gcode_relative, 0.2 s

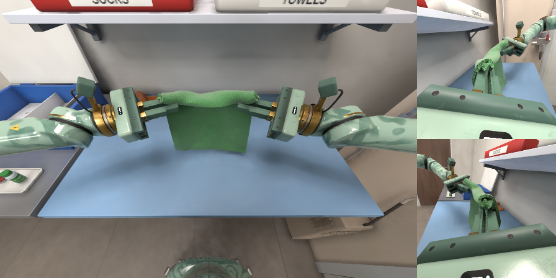R 487 -84 1023, 38 93 0, 85 -35 39, 7. L 484 86 1025, 37 -93 1, -86 -35 -38, 7. Base. Head 0 50. Camera 207 0 1228, 64 0 -77, 0 -100 0

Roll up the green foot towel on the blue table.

T1 G91 G1 X-0.2 Y-0.6 Z-0.3 A-6.7 B-16.4 C1.9 S5.0
T2 G91 G1 X0.4 Y-0.6 Z0.4 A6.7 B-16.2 C-1.8 S5.8
